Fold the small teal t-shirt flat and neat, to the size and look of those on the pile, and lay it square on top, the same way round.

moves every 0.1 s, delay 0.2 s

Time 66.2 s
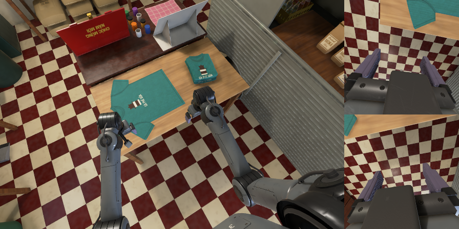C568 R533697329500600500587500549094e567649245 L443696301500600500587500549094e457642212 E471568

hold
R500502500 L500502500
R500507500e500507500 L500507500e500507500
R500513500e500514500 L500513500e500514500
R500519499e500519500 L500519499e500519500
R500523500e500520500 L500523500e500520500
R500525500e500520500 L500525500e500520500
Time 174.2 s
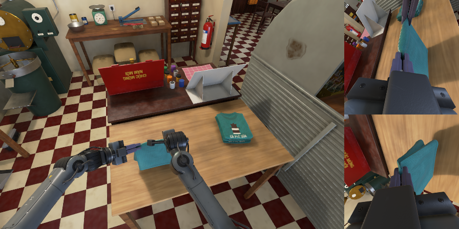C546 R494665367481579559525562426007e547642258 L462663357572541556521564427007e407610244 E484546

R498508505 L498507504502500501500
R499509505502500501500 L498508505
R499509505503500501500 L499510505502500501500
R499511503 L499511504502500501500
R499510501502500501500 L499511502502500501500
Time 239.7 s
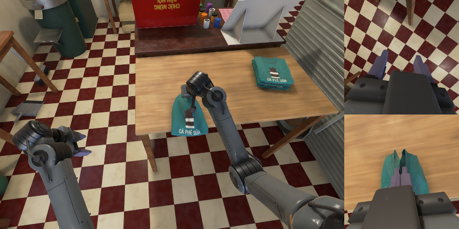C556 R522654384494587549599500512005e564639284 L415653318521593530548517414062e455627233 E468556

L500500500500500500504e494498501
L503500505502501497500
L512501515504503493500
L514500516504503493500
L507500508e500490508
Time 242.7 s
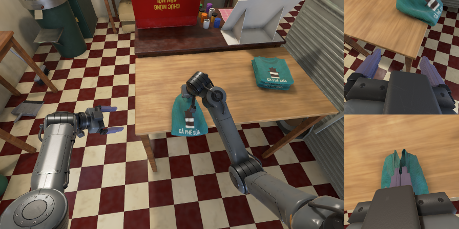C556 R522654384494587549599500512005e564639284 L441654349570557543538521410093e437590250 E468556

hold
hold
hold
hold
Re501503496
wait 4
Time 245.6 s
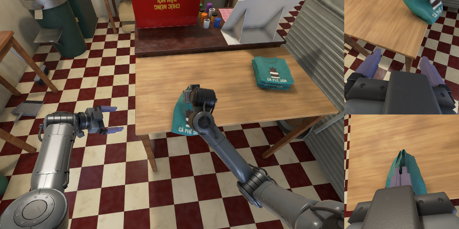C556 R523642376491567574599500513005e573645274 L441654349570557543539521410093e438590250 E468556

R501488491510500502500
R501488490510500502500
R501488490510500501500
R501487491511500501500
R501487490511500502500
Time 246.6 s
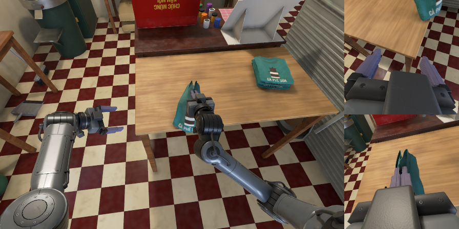C556 R524628365488532594599500513005e588647263 L441654349570557543539521410093e438590250 E468556

R501491491508500501500
R501493493507500501500
R501495495506500501500
R500496496504500501500
R500498498502500500500
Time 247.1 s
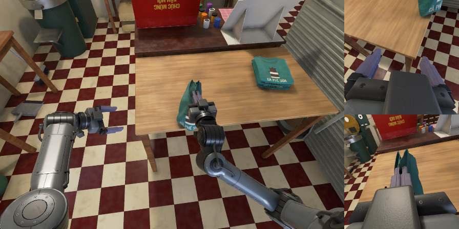C556 R525623360488517598599500513005e592647259 L441654349570557543539521410093e438590250 E468556

hold
hold
hold
hold
hold
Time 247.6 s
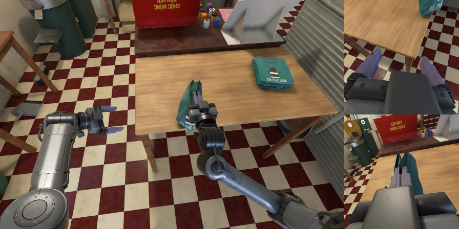C556 R525622359488514598599500512005e592647258 L441654349569557543539521410093e438590250 E468556

hold
hold
hold
hold
hold
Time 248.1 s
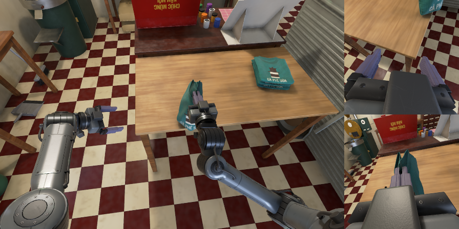C556 R525622359488514598599500512005e592647258 L441654349570557543539521410093e438590250 E468556

hold
hold
hold
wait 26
R500500498
R500501495
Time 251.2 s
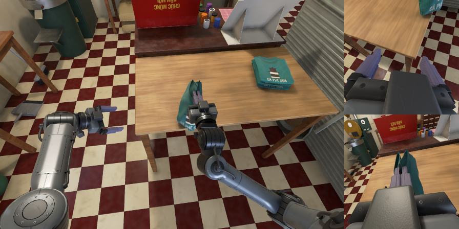C556 R525622359488514598599500512005e592647258 L441654349569557543539521410093e438590250 E468556

R501502493
R501502492499500500500
R501502490e501500495
R502503490499500500500
R502504491499500500500
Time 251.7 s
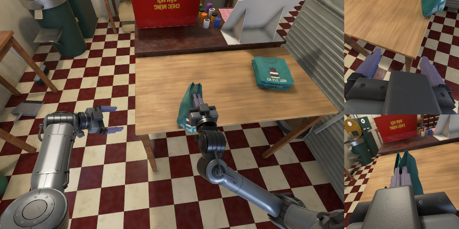C556 R525623355488515598599500513005e593647256 L441654349570557543539521410093e438590250 E468556

R501505492498500500500
R500505495497500500500
R499506499496500500500
R499506504495500499500
R500506507493500499500
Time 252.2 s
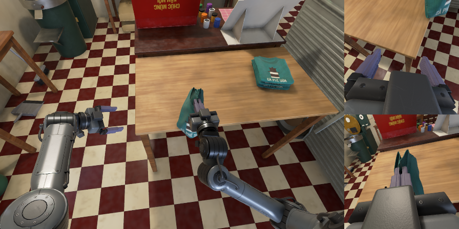C556 R526626352488520597599500513005e592648253 L441654349569557543539521410093e438590250 E468556

R499507509492500499500
R498507510493500499500
R498507511493500499500
R499507513492500499500
R499507514492500499500
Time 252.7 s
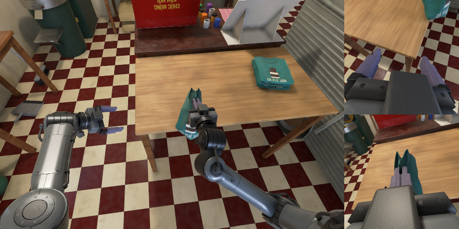C556 R525630357488533594599500513005e587648257 L441654349569557543539521410093e438590250 E468556

R498507513493500499500
R498508512493500500500
R499508511493500500500
R499508510493500499500
R499507510493500499500
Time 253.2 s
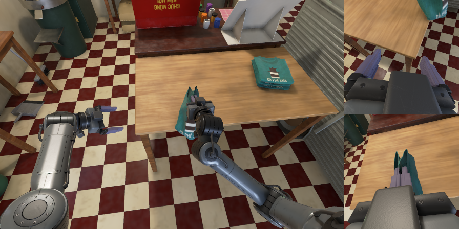C556 R524635364489546588599500512005e582648263 L441654349569557543539521410093e438590250 E468556

R498507510493500499500
R499507510494500499500
R499508510494500499500
R499508510493500500500
R499508510493500500500
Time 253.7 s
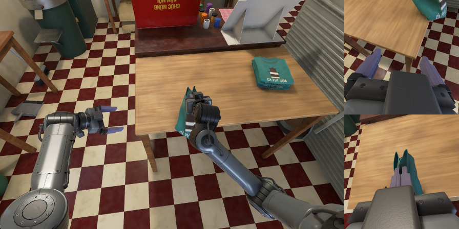C556 R523639370490557581599500512005e577646269 L441654349569557543539521410093e438590250 E468556

R498508510494500499500
R499508510494500499500
R499508509494500499500
R499508509494500499500
R499508509493500500500
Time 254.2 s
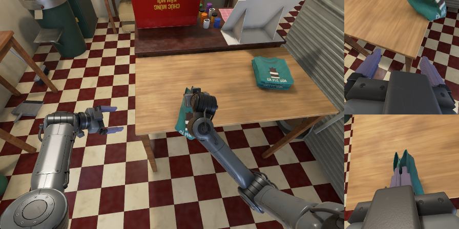C556 R523644375491567573599500512005e570645273 L441654349569557543539521410093e438590250 E468556

R499509509493500500500
R498509509494500499500
R499508509494500499500
R499508509494500499500
R499509509493500499500
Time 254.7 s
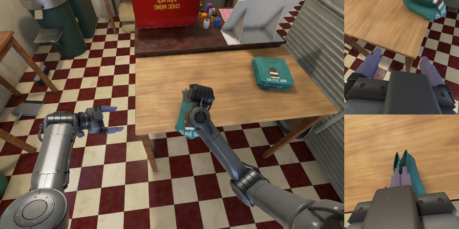C556 R522649380492576564599500512005e564643277 L441654349569557543539521410093e438590250 E468556

R499509508493500499500
R499509508494500500500
R499509509494500500500
R499509508494500499500
R499508508494500499500
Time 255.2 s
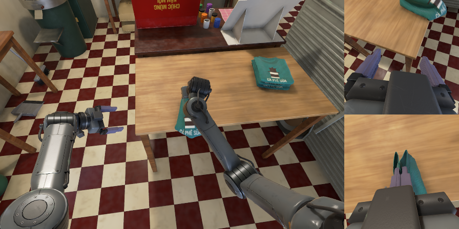C556 R522654385493584554599500512005e558639282 L441654349569557543539521410093e438590250 E468556

R499509508494500499500
R499508507495500500500
R499506505496500500500
R499505504496500499500
R500504503
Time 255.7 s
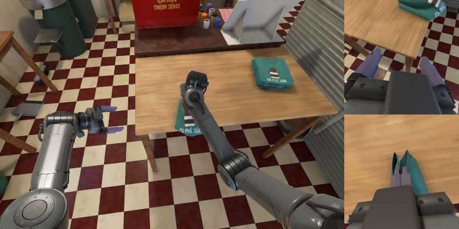C556 R521658389494589545599500512005e554635287 L441654349569557543539521410093e438590250 E468556

R500503503498500500500
hold
hold
hold
hold
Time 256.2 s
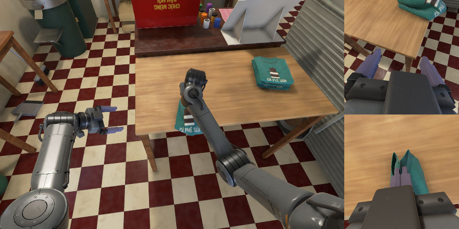C556 R521660390495591542599500512005e552634289 L441654349570557543539521410093e438590250 E468556

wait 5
R500502502499500500500
R500504504497500500500
R499507507495500499500
R498509510493500499500
R498510511493500499500
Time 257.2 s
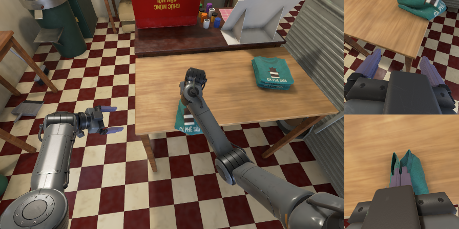C556 R521662392495593538599500512005e551632291 L441654349569557543539521410093e438590250 E468556

R499510510493500499500
R500509508493500499500
R500508507493500500500
R499508507494500500500
R499508507495500499500
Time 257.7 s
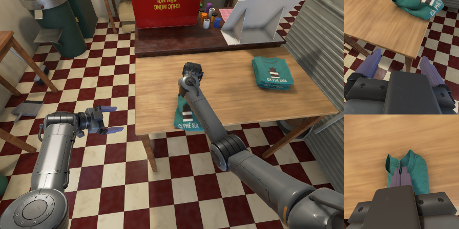C556 R520667397497597524599500512005e546622300 L441654349569557543539521410093e438590250 E468556

R499508506495500499500
R500507505495500499500
R500505503496500500500
R500503502498500500500
hold
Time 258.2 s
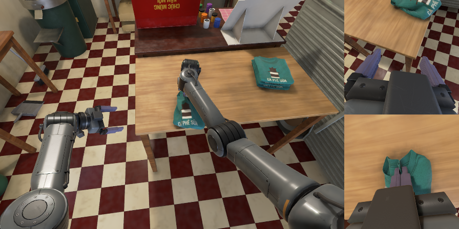C556 R520671400498599514599500512005e543612306 L441654349569557543539521410093e438591250 E468556

hold
hold
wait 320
L497500499499499500500
L495500498498497500500
L492500497497496500500
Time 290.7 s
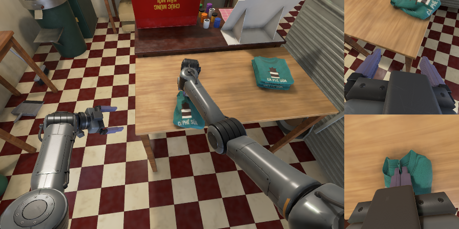C556 R520671400498599514599500512005e543611307 L441654349569557543539521410093e437590250 E468556

R500499500 L490501496496495500500
L487501495495494500500
R500500500501500500500 L486501494494493500500
R500500500 L484501493493492501500e500497501
R500499499 L482502492492491501500
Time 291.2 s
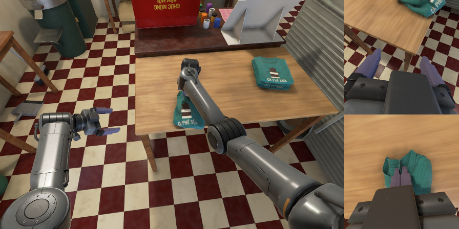C556 R520671400498599514599500512005e543612306 L435654347565561545547514413093e439590251 E468556

R500499500501500500500 L479501491491489500500
R500499500 L478502490490488500500
R500499499 L478502490489487500500
R500499499501500501500 L478502489488487500500
R500499500 L478501489489487501500
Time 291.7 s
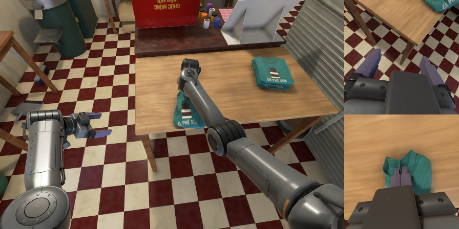C556 R520670400498599516599500512005e543613306 L424655342555569547564500423093e439589251 E468556

R500499499501500500500 L478502489489487501500
L479502489490487500500
R500499499501500500500 L477501489492487501500
R500498500 L477501489493487501500
R500498500501500500500 L478502488493488501500
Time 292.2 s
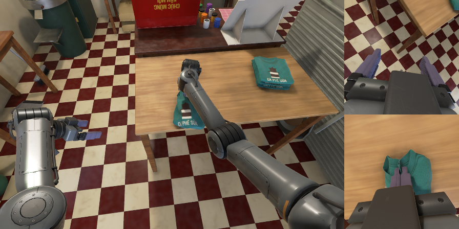C556 R520670400498598518599500512005e543615304 L412656336543579545582487444093e437588251 E468556

R500498500 L480501488493488501500
R500499499501500500500 L481501489493487502500
R500499499 L485501491493488501500
R500499499501500500500 L488501491493488501500
R500498500 L492500492494488502500
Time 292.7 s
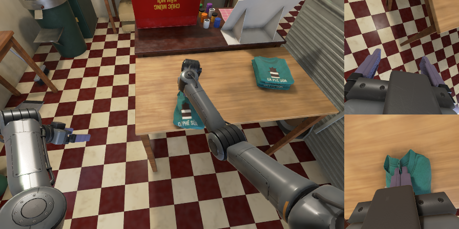C556 R520669399498598519599500512005e544617303 L400656329530585543593483468093e437588251 E468556

R500498500501500501500 L497501493495488501500
R501498500 L499501494495488501500
R500499499501500500500 L499500495496489502500
R500499499 L499500495497489502500
R500499499501500500500 L500500495497489501500
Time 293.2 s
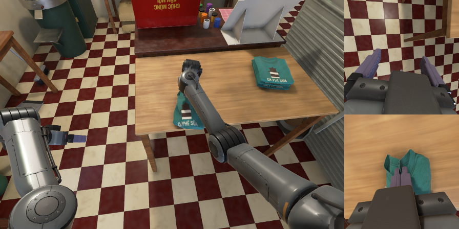C556 R520668399497598521599500512005e544618302 L397656325519590539598483492093e444590252 E468556

L500500495496490501500e512508500
R500499500501500500500 L500500495496490502500e510517496
R500498500501500500500 L501500496497489502500e510520495
R500498499501500500500 L502500496497489501500e509517495
R500498499501500500500 L502500496498490501500e507516495
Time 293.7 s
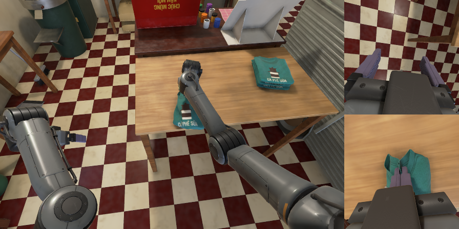C556 R520667399497597523599500512005e545620301 L397657322508593536598487514093e450597251 E468556

R500498500501500501500 L502499496499491501496e507517494
R500499499501500501500 L502498495500491501500e502524489
R500499499501500500500 L505499496500491501493e498531483
R500499499501500500500 L509500496500491501500e495531480
R500499499501500500500 L512500497500492500491e494528481
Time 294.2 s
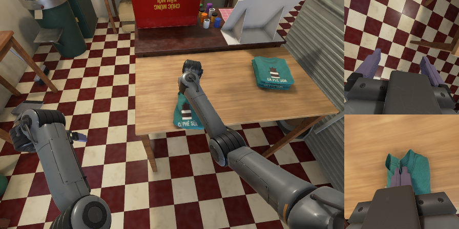C556 R520666398497597525599500512005e545621300 L398655320499594535594489533093e452609246 E468556

R500499500 L512501498500494500500e494521484
R500499500501500500500 L511501498500494501500e496515488
R500498500 L509499498500494501500e496512490
L508500498500495500497e494510490
L506500499500496500500e495507492
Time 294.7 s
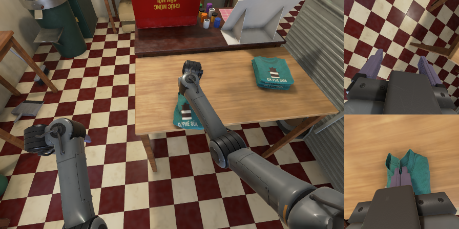C556 R520666398497596527599500512005e546622299 L405655319492594534588491546084e449620238 E468556

R500500500 L506500499500497500500e496505494
R500499500501500500500 L505499499500498500500e497504495
L503500499500499500500e498503497
Le499502499
hold
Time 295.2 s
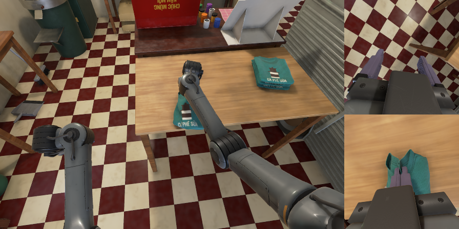C556 R520665398497596528599500512005e546623299 L408656318490594533585491551081e447623235 E468556

hold
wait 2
R499500499
R497500499 B501500498
R495500498500499500500 B502499496
R492499498500498500500 B502499494
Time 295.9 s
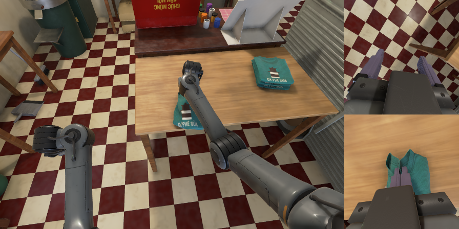C556 R520665398497596528599500512005e546623299 L408656318490594533585491551081e447623235 E468556

R490500498500498500500 L501500501 B503499492
R488500496500498500500 B503499491
R485500495500498500500 B504499489
R483500494500498500500 B505498487
R481500493500497501500 B506498486
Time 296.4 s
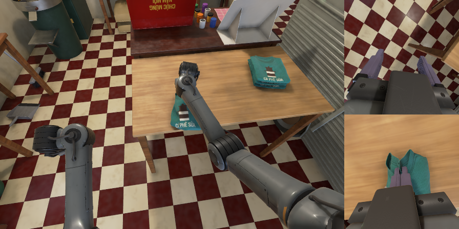C556 R514665396496596528599500516005e544623298 L408656318490594533585491551081e447623235 E468556

R480499493500496501500 B506498484
R478500491499496500500 B506498482
R477500490500497500500 B507498481
R475500490500496500500 B507497481
R474500489500496500500 B508497480
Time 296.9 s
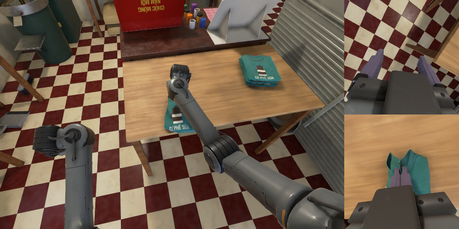C556 R503665392494596527598500522005e540623296 L408656318490594533585491551081e447623236 E468556

R474500488500496500500 B508497479
R473500487500495500500 B508497478
R472500486500495500500 B509497477
R472500485500496500500 B509497476
R472499485500496500500 B509497477
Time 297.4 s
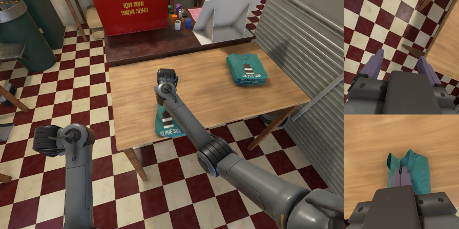C556 R488665385492596527595500530005e534622293 L408656318490594533585491551081e447623236 E468556

R473500484500495500500 B508497477
R473501483499495500500 B508497477
R474500483499495500500 B509497477
R474499483500495500500 B509497477
R475500484500496500500 B508497478
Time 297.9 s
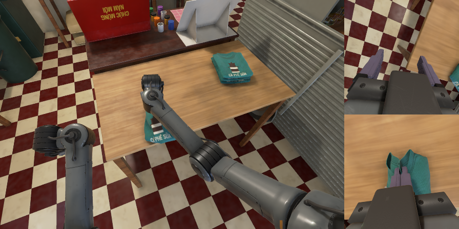C556 R473665376490596525592500538005e528621290 L408656318490594533585491551081e447623236 E468556

R477501483500496500500 B508497479
R479501483500496501500 B508497480
R479500484500496501500 B507498480
R480499485500496500500 B507498481
R482500485500497500500 B506498483
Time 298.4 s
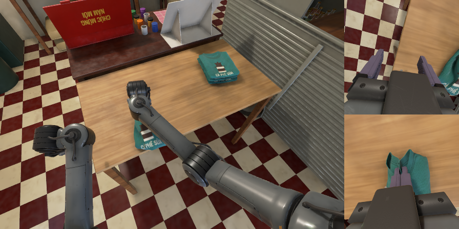C556 R460665367487596525589500546005e523621286 L408656318490594533585491551081e447623236 E468556

R484500487500497500500 B506498485
R486500488500497500500 B505498486
R487500489500498500500 B505498488
R490501490500498500500 B504499490
R491500492500498500500 B503499491
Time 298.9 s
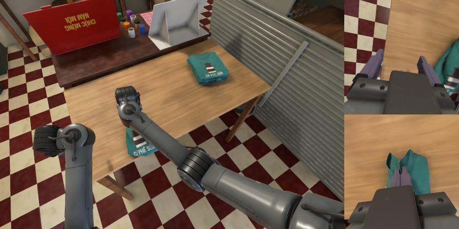C556 R450665359486596524586500551005e519620283 L408656318490594533585491551081e447623235 E468556

R492500493 B503499493
R495500495499499500500 B502499495
R497500498 B501500496
hold
hold
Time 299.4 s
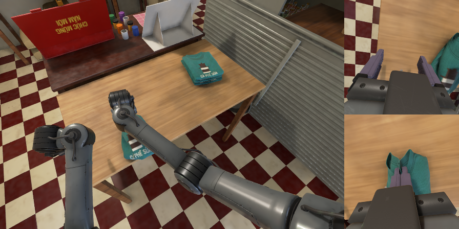C556 R446665355485596523585500553005e517619281 L408656318490594533585491551081e447623235 E468556

hold
hold
hold
R500500500
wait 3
L502501501500501500500
L505502502499502501503
L509504504498502501500e503502499
